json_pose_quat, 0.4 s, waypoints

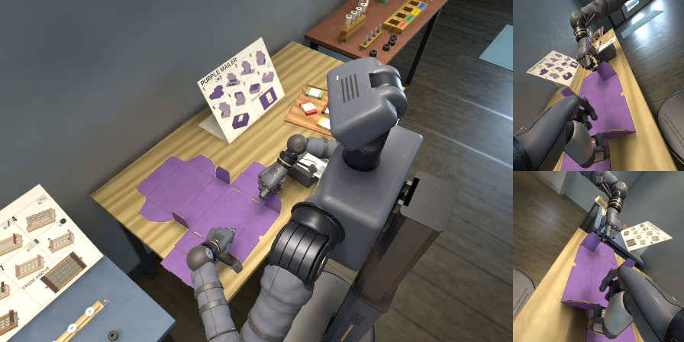R 331 -117 69, 5 15 -99, 29 94 15, 15, tips 17 27 103, 17 69 108, 6 43 75, -10 40 66, -21 39 59. L 341 137 69, 3 -15 -99, -21 97 -15, 15, tips 17 -27 103, 17 -70 108, 6 -43 74, -10 -40 66, -22 -39 60. Base. Camera -32 545 1161, 34 -53 -78, -85 -53 0
{"right": {"position": [0.331, -0.117, 0.069], "rotation": [0.014, 0.150, 0.986, 0.076], "gripper": 0.015, "thumb": [0.017, 0.027, 0.103], "index": [0.017, 0.069, 0.108], "middle": [0.006, 0.043, 0.075], "ring": [-0.010, 0.040, 0.066], "little": [-0.021, 0.039, 0.059]}, "left": {"position": [0.341, 0.137, 0.069], "rotation": [0.008, -0.106, 0.991, -0.076], "gripper": 0.015, "thumb": [0.017, -0.027, 0.103], "index": [0.017, -0.070, 0.108], "middle": [0.006, -0.043, 0.074], "ring": [-0.010, -0.040, 0.066], "little": [-0.022, -0.039, 0.060]}, "base": [0.000, 0.000, 0.000]}

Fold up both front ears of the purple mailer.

{"right": {"position": [0.333, -0.064, 0.054], "rotation": [0.012, 0.151, 0.985, 0.078], "thumb": [0.018, 0.027, 0.106], "index": [0.017, 0.069, 0.107]}, "left": {"position": [0.339, 0.084, 0.054], "rotation": [0.007, -0.107, 0.991, -0.079], "gripper": 0.016, "thumb": [0.018, -0.026, 0.106], "index": [0.017, -0.069, 0.108], "middle": [0.006, -0.043, 0.075], "ring": [-0.011, -0.040, 0.066], "little": [-0.021, -0.039, 0.060]}}
